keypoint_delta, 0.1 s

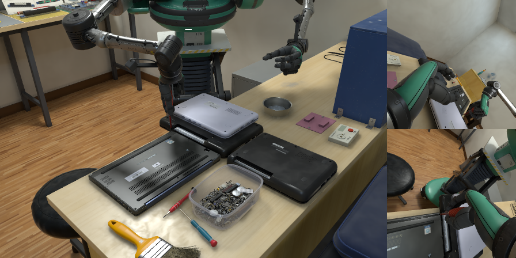R -82 489 937, 10 99 -12, -17 14 98, 10, tips 16 33 124, 24 59 125, 7 57 125, -10 43 56, -22 42 51. L 240 377 1041, -89 2 -46, -46 3 89, 42, tips 15 -18 124, 23 -75 126, 6 -75 125, -10 -40 66, -21 -39 60. Base. Camera 584, -1 51 86, 100 2 0

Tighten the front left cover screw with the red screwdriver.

R501499500498502509501499491t502517495i497490496m499495498r500500500l500500500 L500500500497500504501500496t500500500i500500500m500500500r500500500l500500500 B500500500
